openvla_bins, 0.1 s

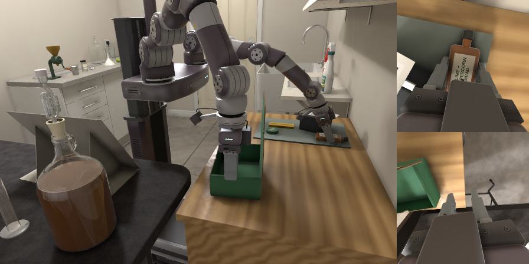R 83 96 645, 5 92 39, -21 39 -90, 34. L 574 20 1125, 44 87 22, -36 39 -85, 56. Base. Camera 519, -5 -92 -40

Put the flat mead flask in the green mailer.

128 128 128 128 128 128 93 128 128 128 128 128 128 133 128 128 128
